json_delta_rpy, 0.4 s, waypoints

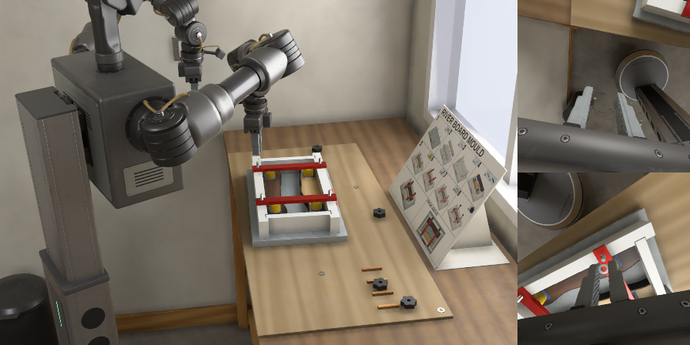R 481 76 1028, 0 0 -100, 69 73 0, 14. L 402 296 1135, 0 0 -100, -48 -88 0, 32. Base. Camera -464 -1540 1904, 45 77 -45, 85 -52 -4

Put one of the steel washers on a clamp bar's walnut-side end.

{"right": {"position": {"x": -0.3, "y": -0.2, "z": -4.9}, "grip": 0.00}, "left": {"position": {"x": -0.2, "y": 0.2, "z": 0.0}}}
